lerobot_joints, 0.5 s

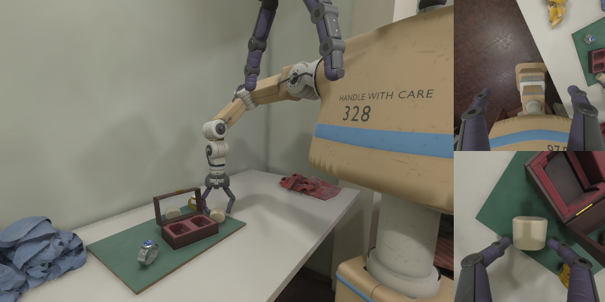R joints 8 89 -47 103 -52 -10 128, 199 -539 44, 0 0 -100, 89 -46 0, 62, tips 0 -40 146, 0 38 147. L joints 154 -13 -126 77 -47 71 -82, 346 16 466, 0 0 -100, 0 -100 0, 126, tips 0 75 146, 0 -74 147. Torso joints 588. Base. Camera 532 256 428, -42 -89 -18, -90 43 0
{"right_j1.pos": 7.9, "right_j2.pos": 88.5, "right_j3.pos": -46.6, "right_j4.pos": 103.4, "right_j5.pos": -52.0, "right_j6.pos": -9.8, "right_j7.pos": 128.4, "right_grip.pos": 49, "right_thumb_x.pos": 0.0, "right_thumb_y.pos": -40.2, "right_thumb_z.pos": 146.1, "right_index_x.pos": 0.0, "right_index_y.pos": 38.4, "right_index_z.pos": 146.7, "left_j1.pos": 153.7, "left_j2.pos": -13.2, "left_j3.pos": -126.5, "left_j4.pos": 76.9, "left_j5.pos": -47.0, "left_j6.pos": 70.8, "left_j7.pos": -82.0, "left_grip.pos": 100, "left_thumb_x.pos": 0.0, "left_thumb_y.pos": 74.6, "left_thumb_z.pos": 146.0, "left_index_x.pos": 0.0, "left_index_y.pos": -74.0, "left_index_z.pos": 146.6, "t1.pos": 588.0, "forward.pos": 0.0, "left.pos": 0.0, "turn_left.pos": 0.0}

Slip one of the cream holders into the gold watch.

{"right_j1.pos": 7.6, "right_j2.pos": 87.3, "right_j3.pos": -46.9, "right_j4.pos": 102.4, "right_j5.pos": -51.4, "right_j6.pos": -10.6, "right_j7.pos": 127.7, "right_grip.pos": 43, "right_thumb_x.pos": 0.0, "right_thumb_y.pos": -35.7, "right_thumb_z.pos": 146.0, "right_index_x.pos": 0.0, "right_index_y.pos": 34.7, "right_index_z.pos": 146.6, "left_j1.pos": 153.7, "left_j2.pos": -13.2, "left_j3.pos": -126.5, "left_j4.pos": 76.9, "left_j5.pos": -47.0, "left_j6.pos": 70.8, "left_j7.pos": -82.0, "left_grip.pos": 100, "left_thumb_x.pos": 0.0, "left_thumb_y.pos": 74.6, "left_thumb_z.pos": 146.0, "left_index_x.pos": 0.0, "left_index_y.pos": -74.0, "left_index_z.pos": 146.6, "t1.pos": 588.0, "forward.pos": 0.0, "left.pos": -0.1, "turn_left.pos": 0.0}
